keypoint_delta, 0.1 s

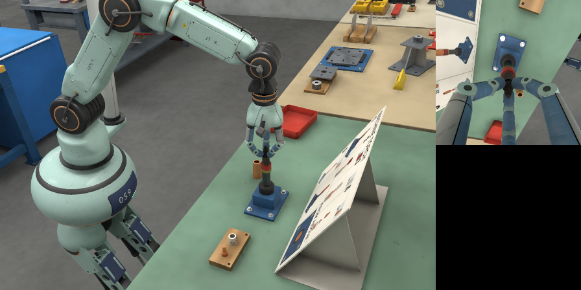R 73 616 885, -1 100 0, -75 -1 66, 13, tips 0 -14 146, 12 8 146, -13 8 146. Base. Camera 803, -5 55 83, 100 9 0

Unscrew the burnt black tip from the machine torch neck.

R499498500494501488507501512t500498500i502501500m498501500
